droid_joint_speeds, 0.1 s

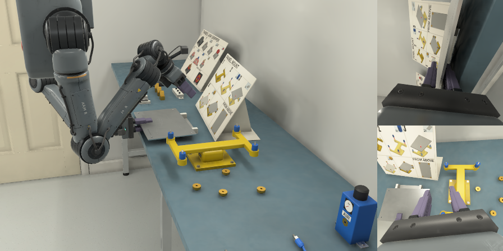R joints 1 0 -20 140 -27 -100 -148, 431 -85 252, 66 15 -74, 22 -97 0, 46. L joints -26 22 -49 99 59 19 106, 336 163 29, 100 3 1, 1 1 -100, 21. Torso joints 508. Base. Camera 51 -1374 708, 26 88 -40, 96 -28 2

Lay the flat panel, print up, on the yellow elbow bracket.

[0.00, 0.00, 0.00, 0.00, 0.00, 0.00, 0.00, 0.52, 0.00, 0.00, 0.00, 0.00, 0.00, 0.00, 0.00, 1.00, 0.000, 0.000, 0.000, 0.00]
